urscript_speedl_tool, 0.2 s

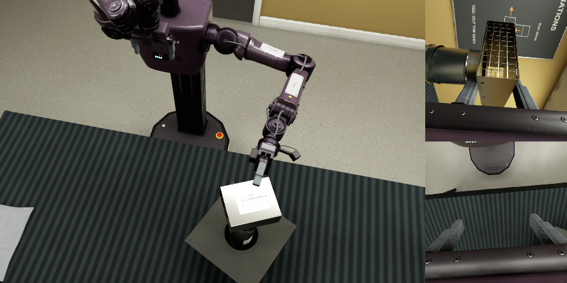R -190 921 851, 0 100 0, 98 0 -20, 110. L 129 1002 409, -34 -3 -94, 1 -100 2, 52. Camera 2319, 0 87 49, 100 0 0

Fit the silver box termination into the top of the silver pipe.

speedl(in_tool([0.002, -0.001, 0.000, 0.00, 0.00, 0.00]), a=5) # right
rq_move(0) # right
speedl(in_tool([0.001, -0.078, -0.002, 0.00, 0.00, 0.00]), a=5) # left
rq_move(177) # left
